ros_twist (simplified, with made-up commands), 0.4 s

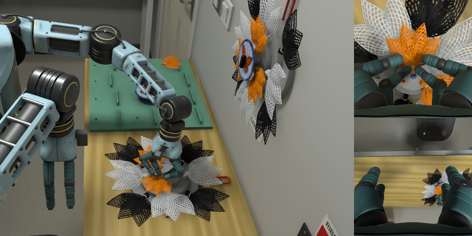R 249 -263 301, 0 0 -100, 0 100 0, 112, tips 19 -66 131, 19 66 131, -19 66 131, -19 -66 131. L 500 -64 70, -13 -21 -97, -87 50 0, 28, tips 19 22 109, 19 -22 109, -19 -10 130, -19 11 130. Base. Camera 323 -842 926, 20 76 -62, 98 -16 11

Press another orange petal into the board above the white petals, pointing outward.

right_twist: {linear: {x: 0.000, y: 0.000, z: 0.000}, angular: {x: 0.00, y: 0.00, z: 0.00}}
right_gripper: {position: 0.112}
right_thumb: {thumb_x: 0.000, thumb_y: 0.000, thumb_z: 0.000}
right_index: {index_x: 0.000, index_y: 0.000, index_z: 0.000}
right_middle: {middle_x: 0.000, middle_y: 0.000, middle_z: 0.000}
right_ring: {ring_x: 0.000, ring_y: 0.000, ring_z: 0.000}
left_twist: {linear: {x: 0.000, y: 0.001, z: -0.026}, angular: {x: 0.00, y: 0.00, z: 0.00}}
left_gripper: {position: 0.027}
left_thumb: {thumb_x: 0.000, thumb_y: 0.000, thumb_z: 0.000}
left_index: {index_x: 0.000, index_y: 0.000, index_z: 0.000}
left_middle: {middle_x: 0.000, middle_y: 0.000, middle_z: 0.000}
left_ring: {ring_x: 0.000, ring_y: 0.000, ring_z: 0.000}
cmd_vel: {linear: {x: 0.000, y: 0.000}, angular: {z: 0.000}}
